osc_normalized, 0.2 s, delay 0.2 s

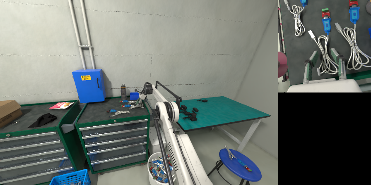R 967 11 903, 4 48 -88, 100 -9 0, 46. Base. Head -12 23. Camera 71 180 1435, 90 -19 -38, -21 -98 0

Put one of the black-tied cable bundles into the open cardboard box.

[0.001, 0.000, -0.035, 0.000, 0.000, 0.000, 0.28, 0.000, 0.000, 0.000, 0.000, 0.000]
